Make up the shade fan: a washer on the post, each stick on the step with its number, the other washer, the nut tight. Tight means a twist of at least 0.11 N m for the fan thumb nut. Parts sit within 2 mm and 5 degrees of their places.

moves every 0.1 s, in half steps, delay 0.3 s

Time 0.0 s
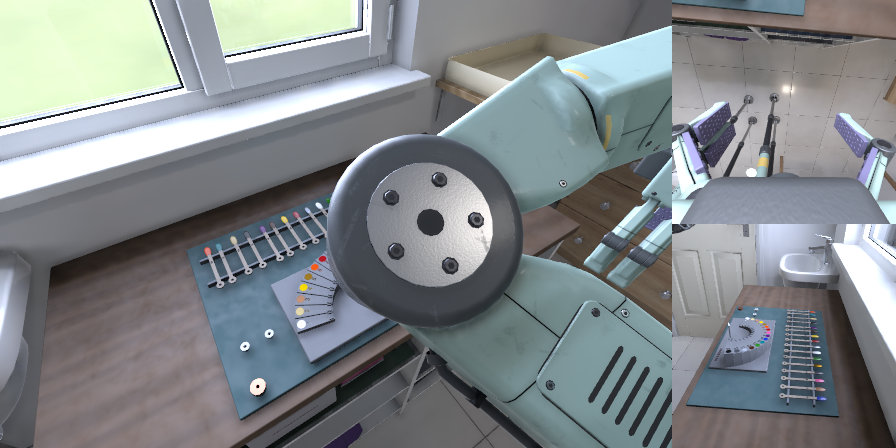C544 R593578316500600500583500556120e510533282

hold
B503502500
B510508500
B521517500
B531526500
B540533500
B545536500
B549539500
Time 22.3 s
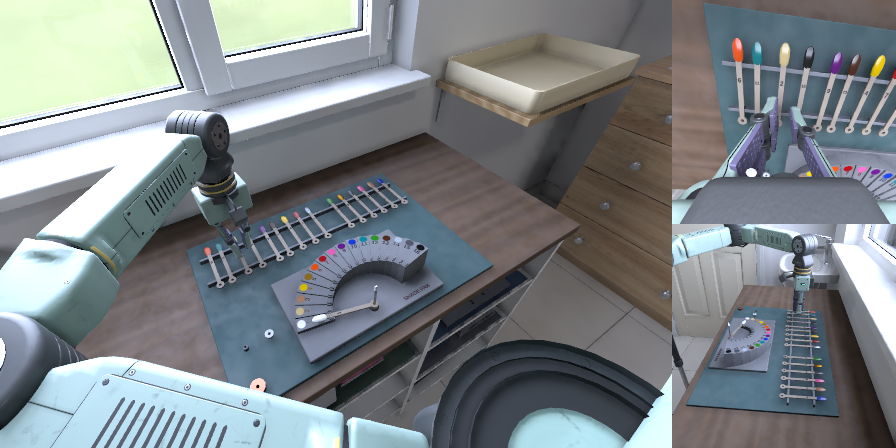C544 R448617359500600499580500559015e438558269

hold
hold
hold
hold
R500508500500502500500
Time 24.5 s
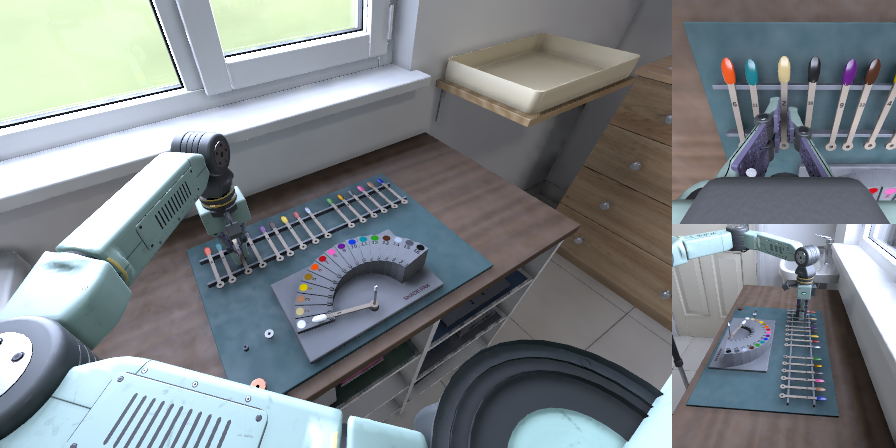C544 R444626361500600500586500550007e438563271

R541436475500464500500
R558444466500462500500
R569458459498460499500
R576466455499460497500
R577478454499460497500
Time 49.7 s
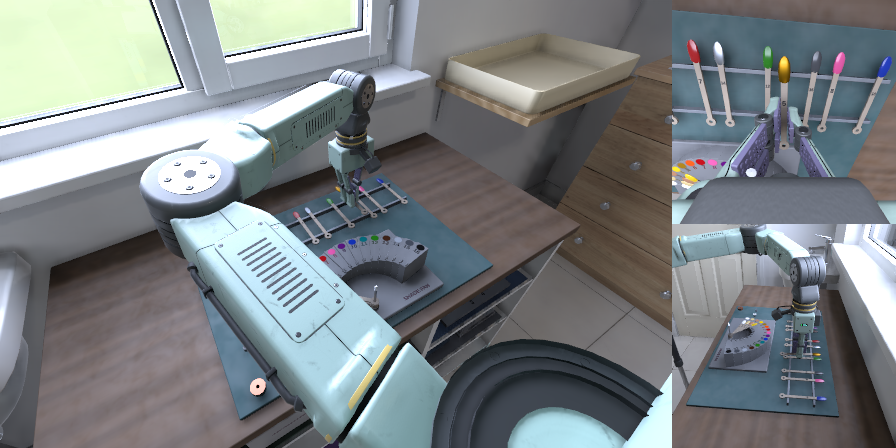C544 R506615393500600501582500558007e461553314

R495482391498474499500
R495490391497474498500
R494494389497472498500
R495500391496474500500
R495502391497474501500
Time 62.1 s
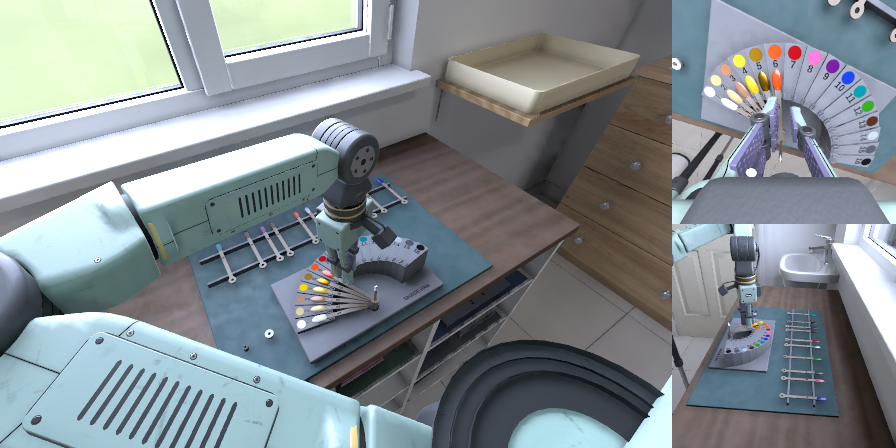C544 R501613341500600500562500578015e441544273

R448508592502522501500
R448514592502524501500
R452522590502524501500
R460530576501520503500
R470538554501516503500
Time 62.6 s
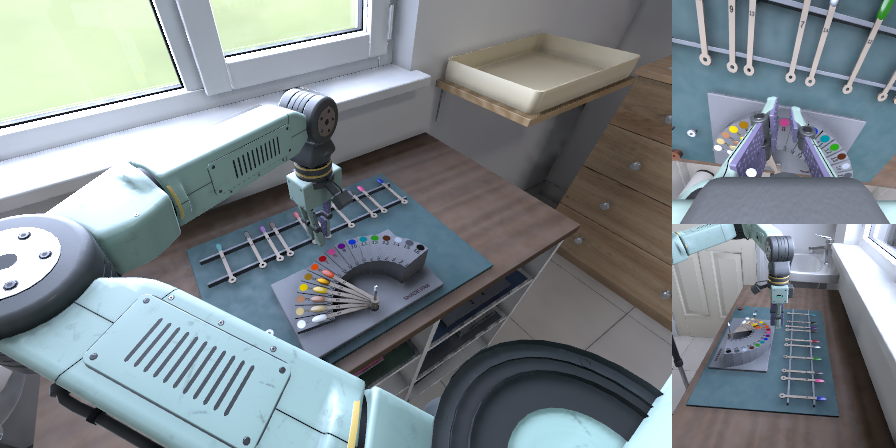C544 R488613364501600499576500565015e444548285

R480538532503512502500
R490528513
R500516504
hold
R501502498
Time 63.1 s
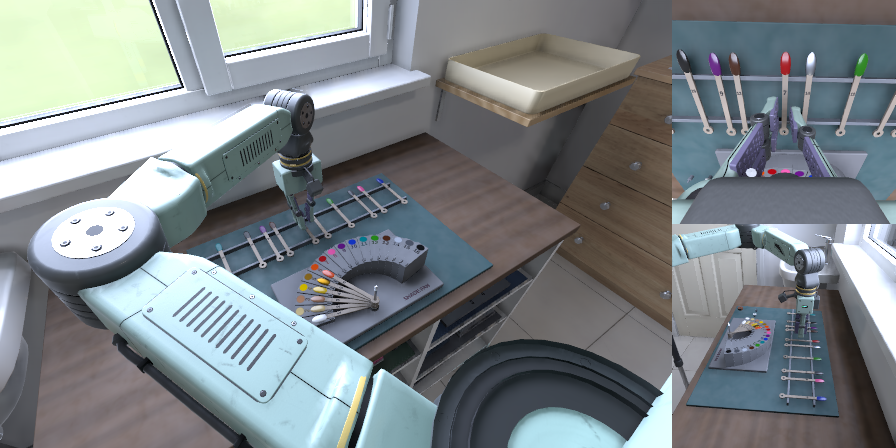C544 R479619380500600499586500552015e448555296

hold
hold
hold
R500508500
R500516500
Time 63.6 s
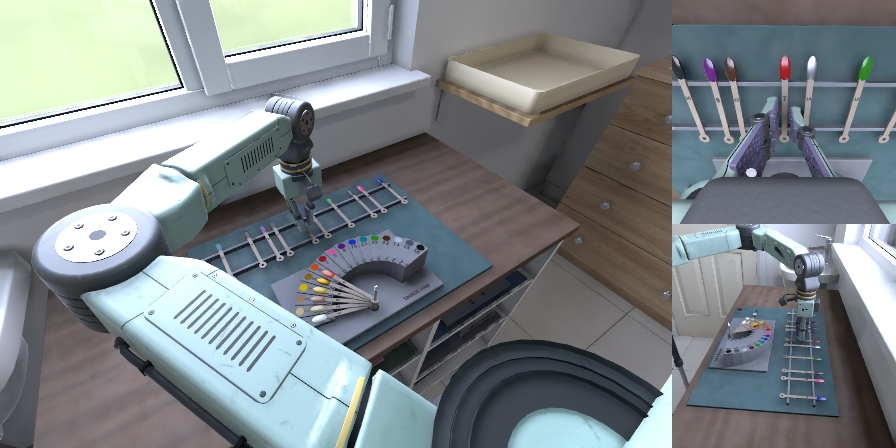C544 R479622381500600500586500551015e447556296

R500520500
R502516501
R502510501
R500504500
hold
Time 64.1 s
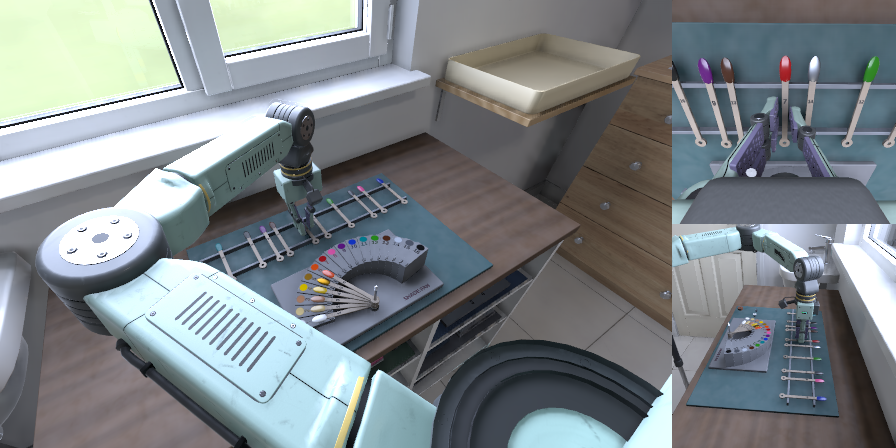C544 R479625381500600500586500551015e447557296

R500500500500500500486
hold
hold
hold
hold
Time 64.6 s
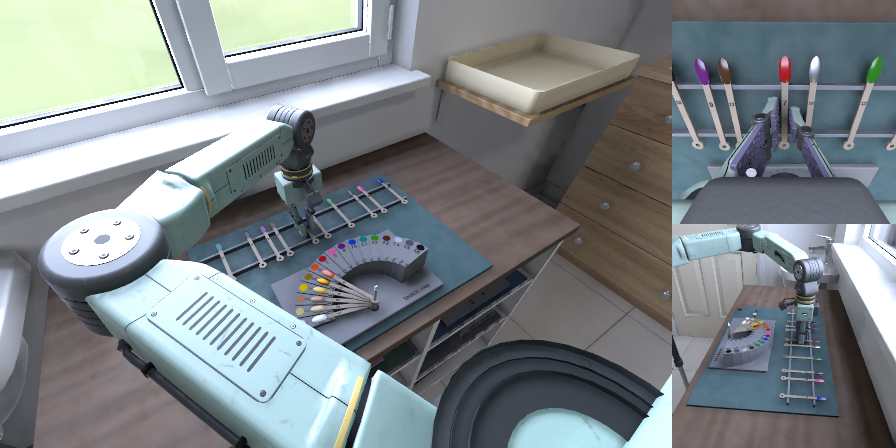C544 R479626381500600500586500551010e447558296

hold
R500498500
R500488500
R501472498500498500500
R506450490500496500500
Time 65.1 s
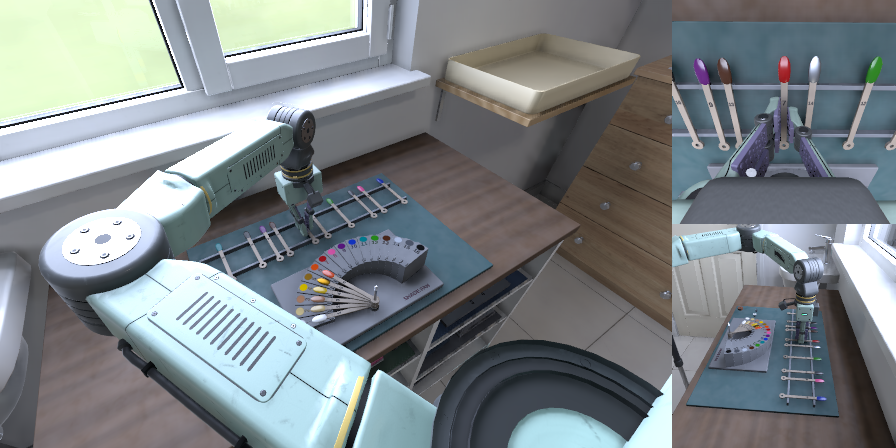C544 R479626381500600500586500551007e447558296

R512432479500492500500
R526426457500488500500
R538434436498486499500
R548452419498486499500
R553468413498488499500
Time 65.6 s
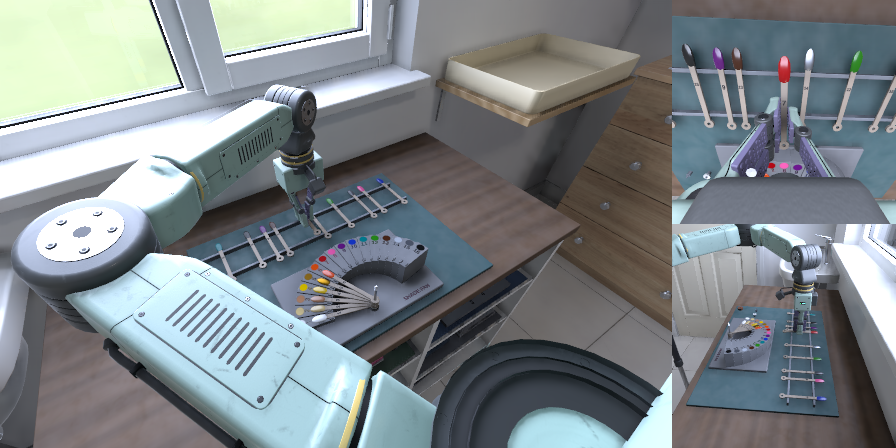C544 R480617379500600501585500553007e447553294

R556480408498488499500
R557488406498486499500
R557496406497486498500e493476455
R554502411497488498500
R546506427498490499500
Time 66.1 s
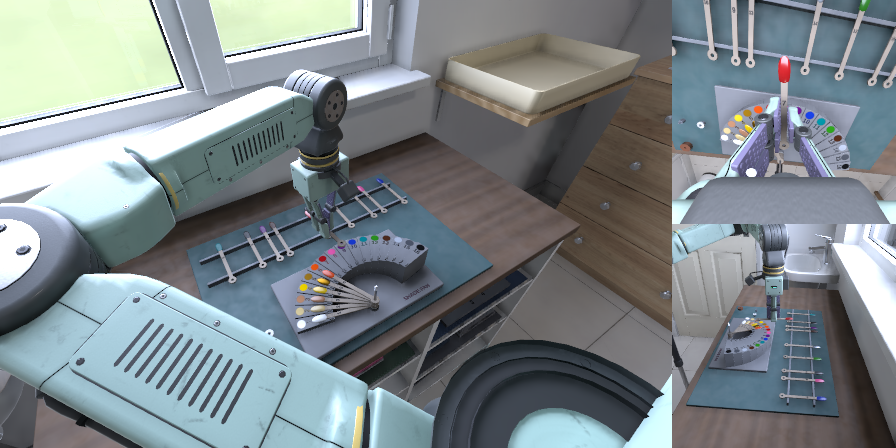C544 R494605357499600501577500564007e444544282

R534508443498492499500
R521512466498494499500
R511516485
R504514497
R500510500
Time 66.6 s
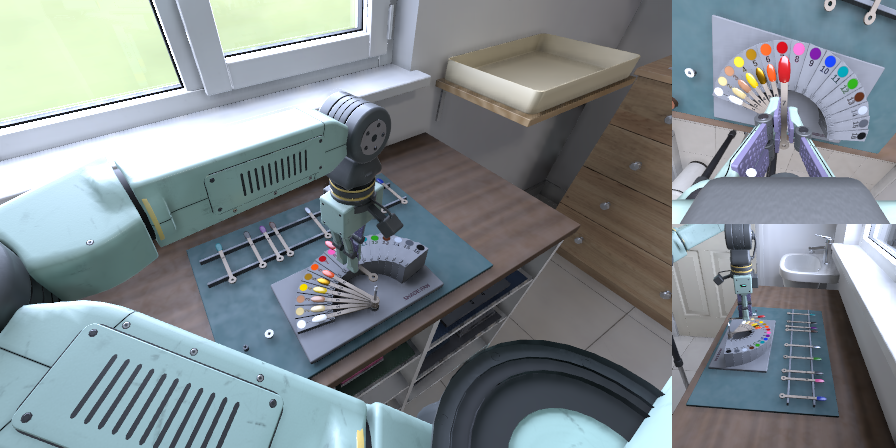C544 R505606338499600500571500571007e443539273

hold
hold
hold
hold
hold
R500506500
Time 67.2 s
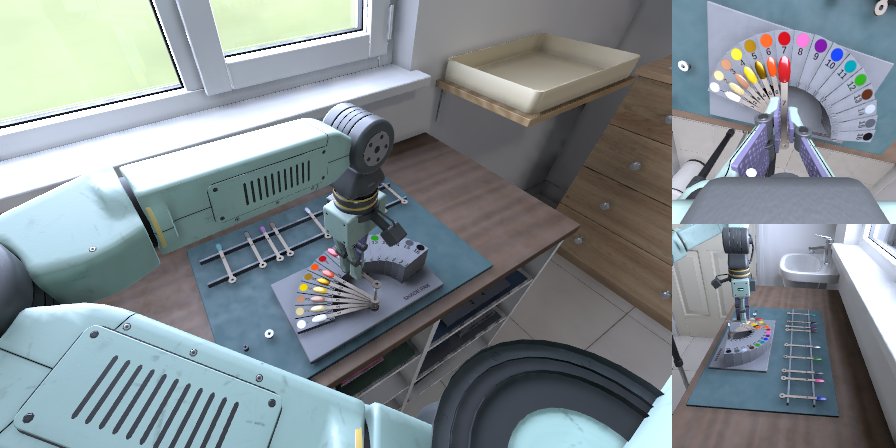C544 R506608337500600500570500571007e442540273

R500512500
R500518500
R500524500
R500534500
R500540500
R500534500
R500522500
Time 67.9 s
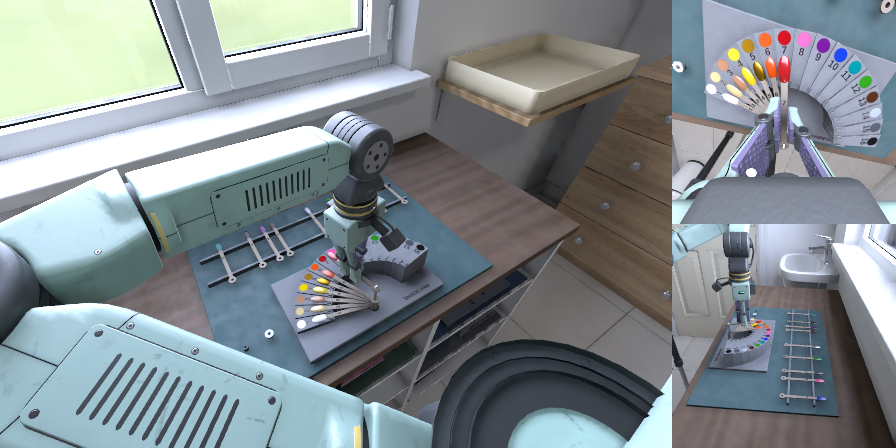C544 R506611337500600500570500571007e442541273

R500510500
hold
hold
R500500500500500500510
R500500500500500500507
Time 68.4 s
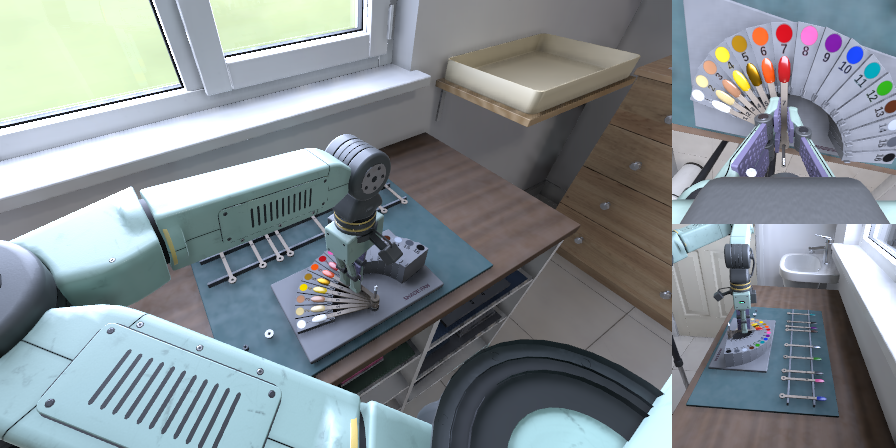C544 R506619337500600500570500571007e441545275

hold
hold
R500498500
R500486500
R502474505
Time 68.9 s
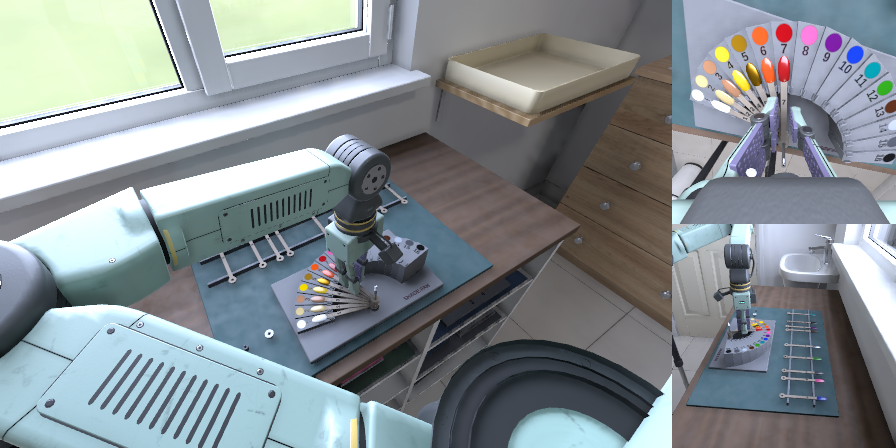C544 R506619337500600500570500571015e441545275

R506460526500504500500
R512456553500508500500
R517466581500510500500
R521480601500510500500
R522492611500510500500
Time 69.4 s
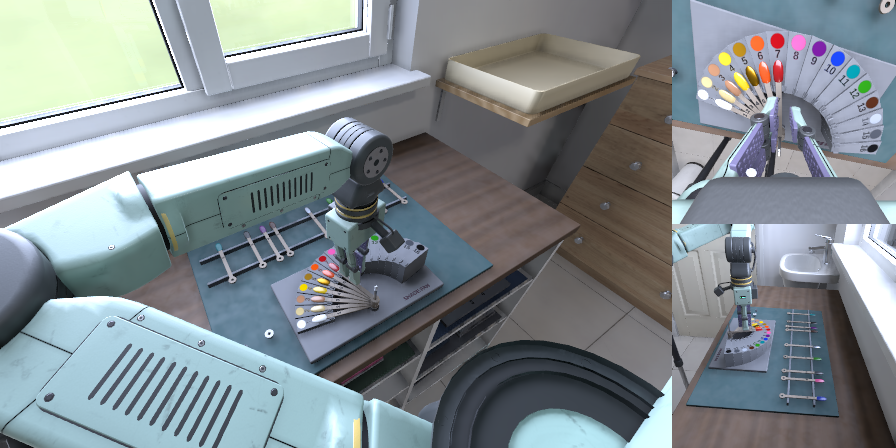C544 R506614339500600500571500570015e442543276

R524500612500512500500
R524504612502512501500
R524506612503512499500
R524510612503510499500
R522516611502510501500
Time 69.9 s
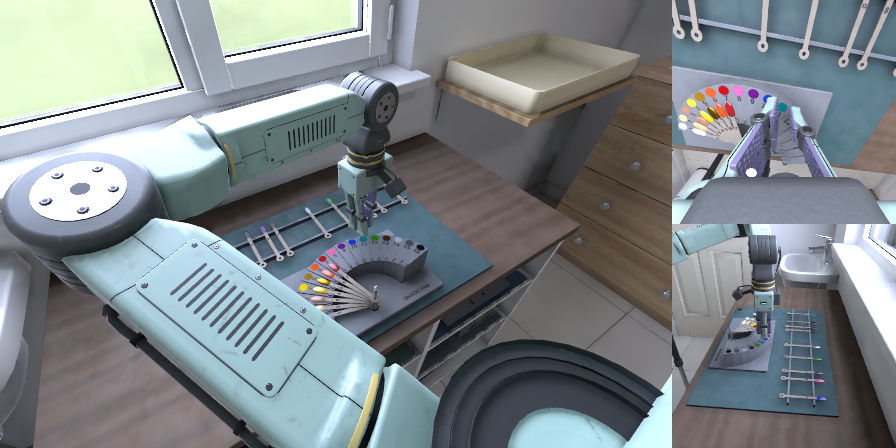C544 R511609364500600499577501564015e451543297

R523524609502510501500
R522532604503510499500
R516544582504510500500
R509550553503508502500
R505544528
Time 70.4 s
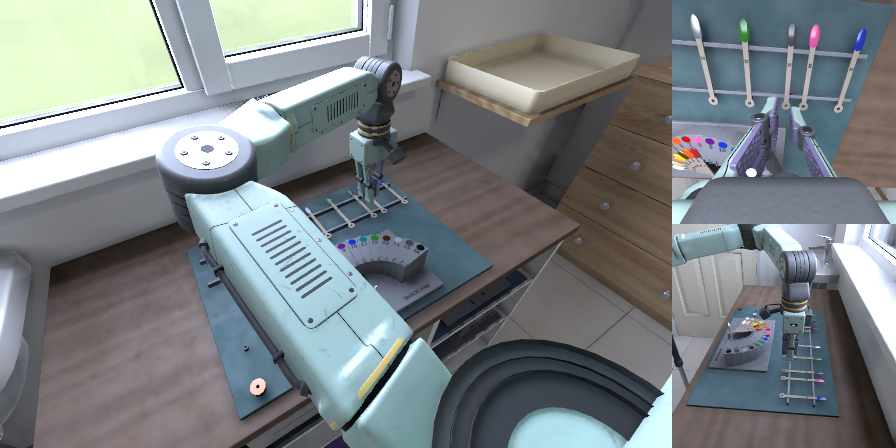C544 R518612392500600499583501556015e466548319

R501528510
R499514502
hold
hold
hold
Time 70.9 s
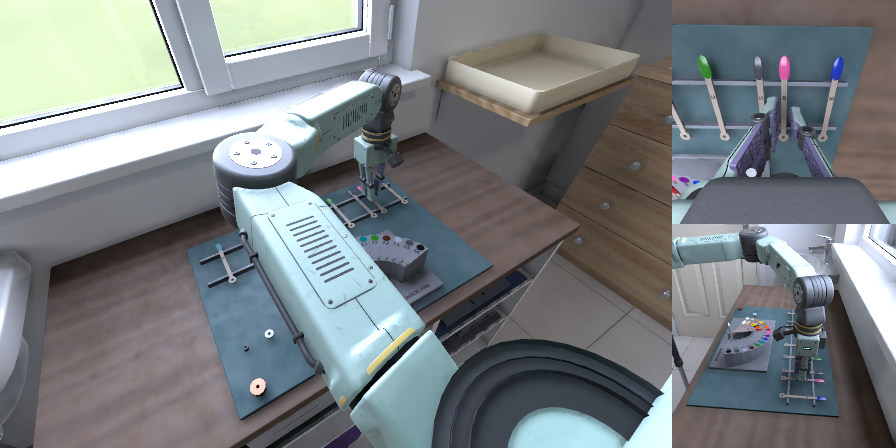C544 R520622405500600499586500551015e475556327

hold
R500510500500502500500
R500518500
R500520500500502500500
R500516500
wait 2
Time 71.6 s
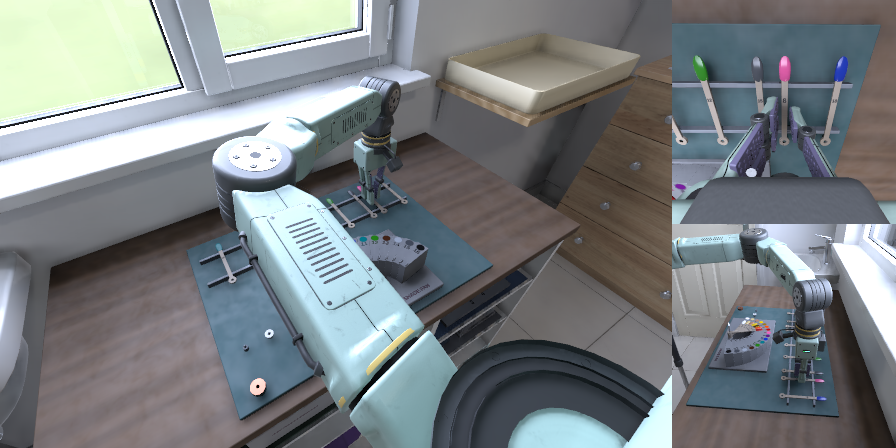C544 R520625405500600500586500550015e475557327

hold
R500500500500500500486
hold
hold
hold
hold
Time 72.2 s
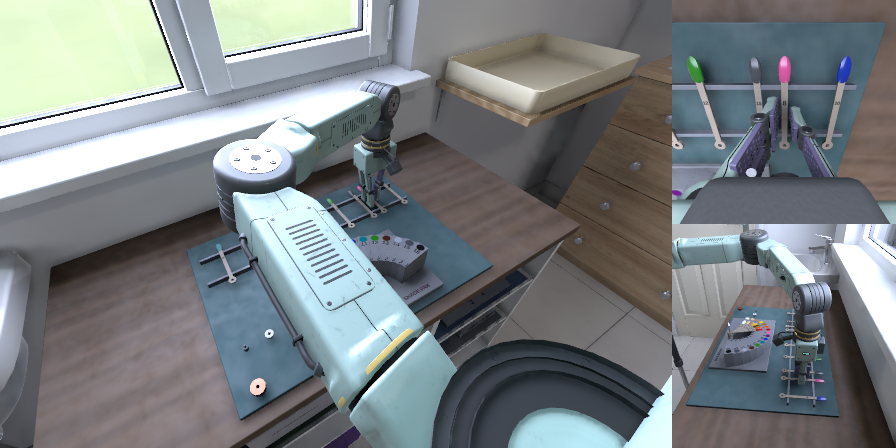C544 R520626405500600500587500550014e475558327

hold
R500494500
R500482500
R498460492
R497436477500498500500
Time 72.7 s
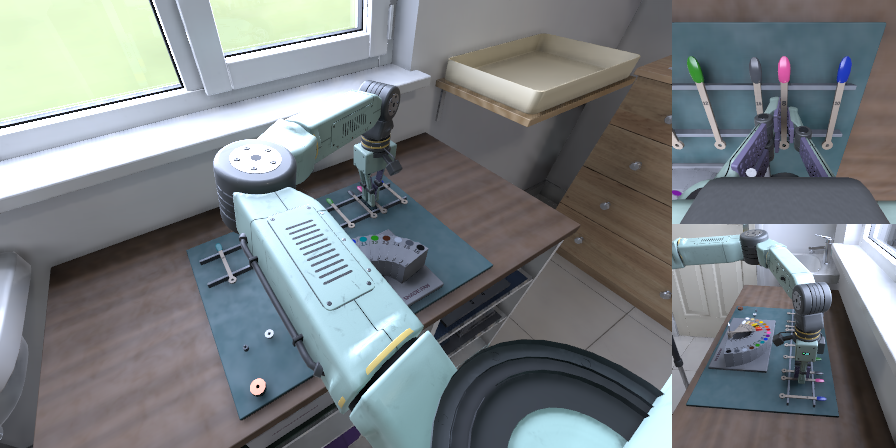C544 R520626405500600500587500550007e475558327

R492426452500496500500
R487434426498496499500
R481450407498496499500
R478462396498496499500
R478476391498496499500
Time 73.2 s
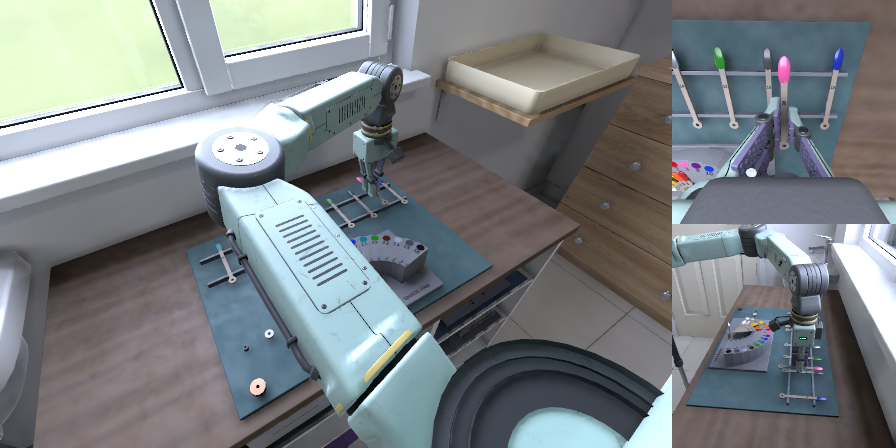C544 R520614400500600501586500551007e471551324

R479484390497496501500
R478490389497496501500
R479494387497496498500
R479500390497496498500
R478502391
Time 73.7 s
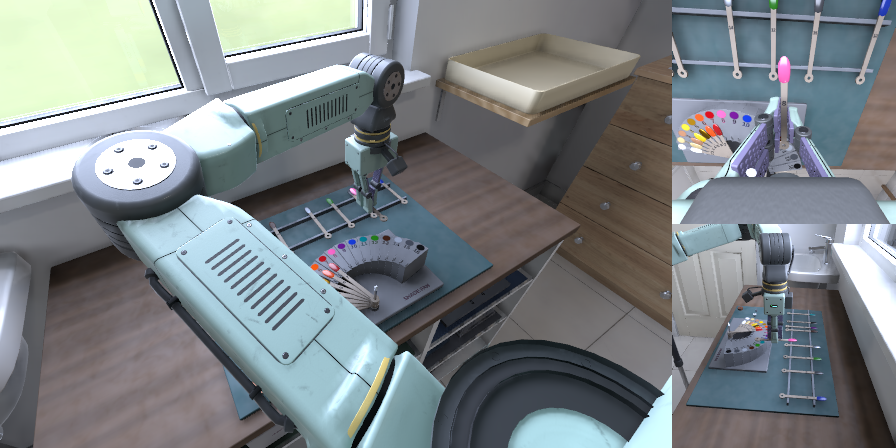C544 R514605374500600502584500554007e456543305

R482504401497496501500e471490417
R484506413e478492425
R489510441
R495514472
R499514490
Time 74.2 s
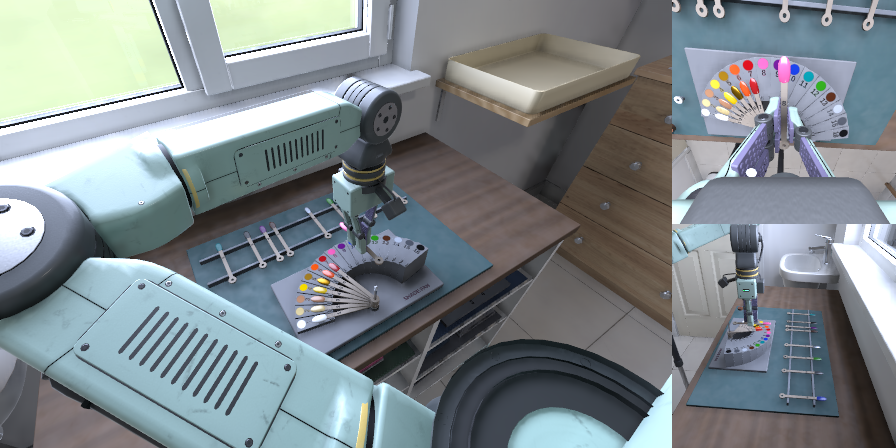C544 R509605346500600501582500557007e445540282

R499512497
hold
R499504502
hold
hold
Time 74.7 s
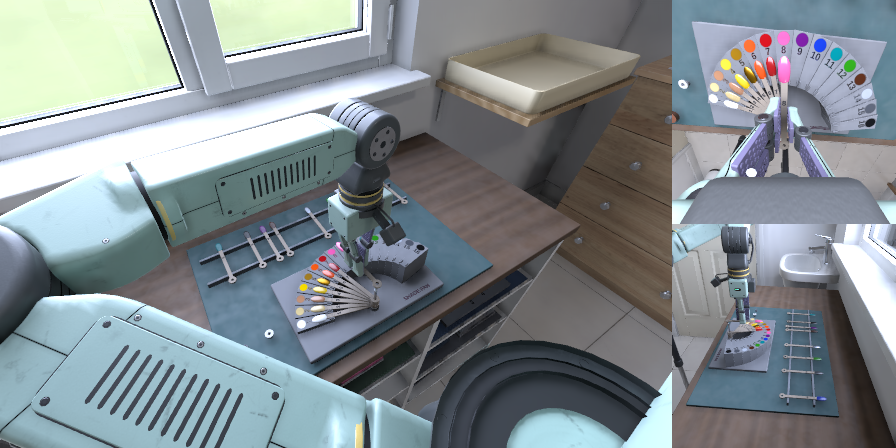C544 R508607338500600500582500557007e443541275

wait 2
R500506500
R500512500
R501518498
R501520498
R500530500
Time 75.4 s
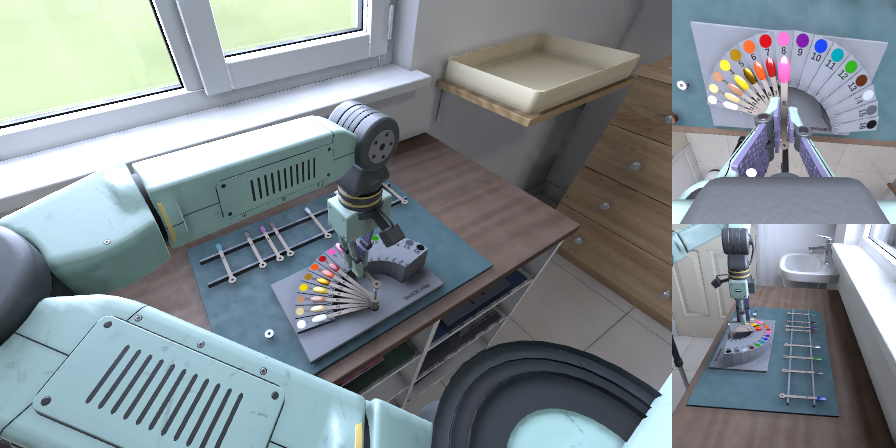C544 R507608338500600500582500557007e443541276

R500538500
R500532500
R500520500
hold
hold
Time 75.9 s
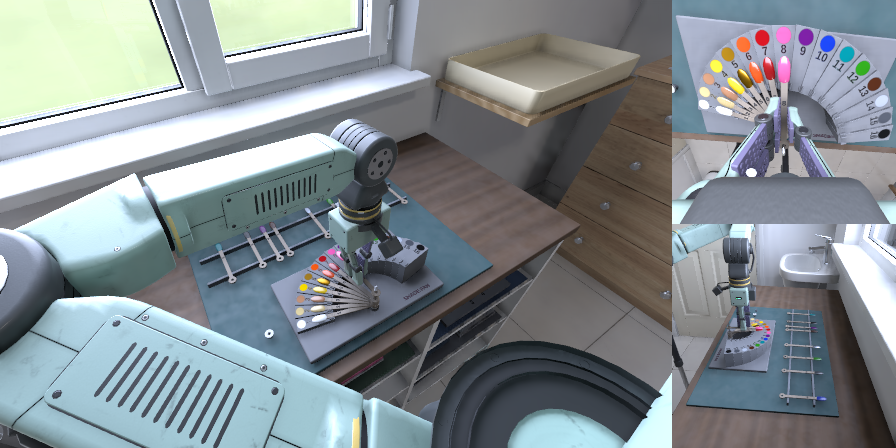C544 R507615338500600500582500557007e442544277

hold
R500500500500498500510
R500500500500500500507
hold
hold
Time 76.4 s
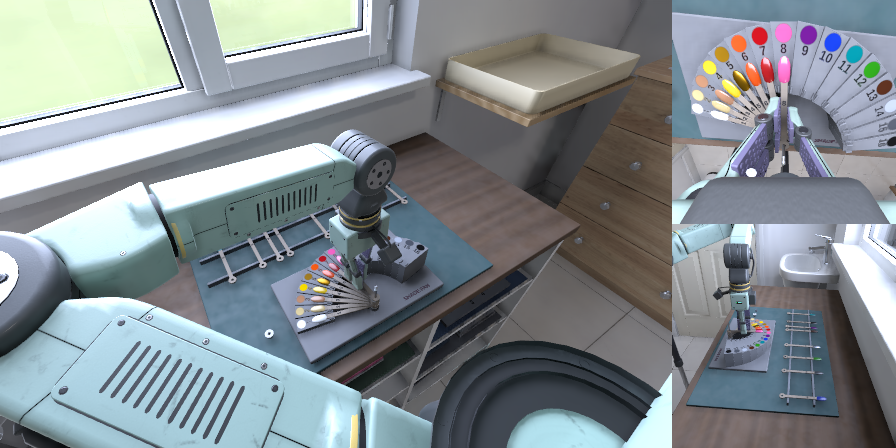C544 R507618338500600500582500558007e442546277

R500494500
R500482500
R486472508
R468468521
R443472537500502500500
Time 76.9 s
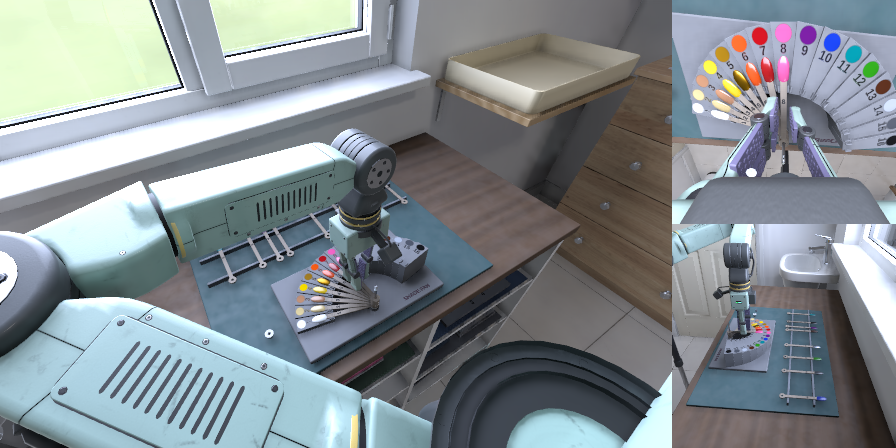C544 R508617338500600500582500557015e442545277

R421482550500504500500
R410492557500506500500
R407500560
R406506562500504500500
R407510560500504500500
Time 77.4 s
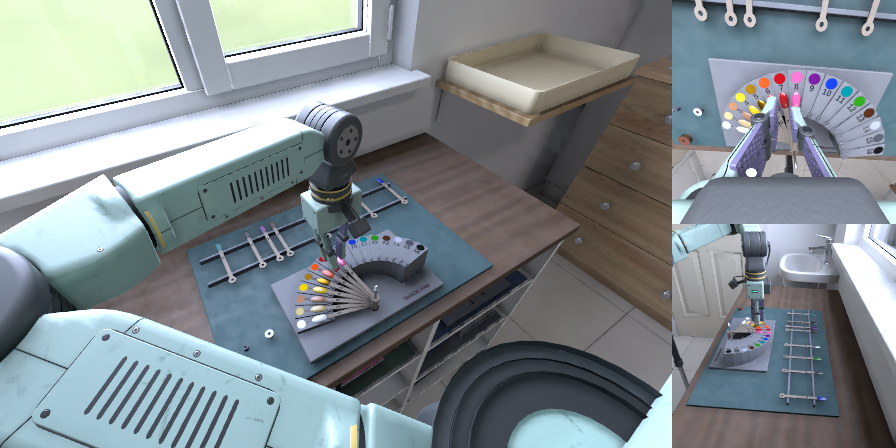C544 R495611347500600500583500556015e441545274

R407516560502506501500
R410524557
R421534550501504503500
R443544537501504503500
R468542524
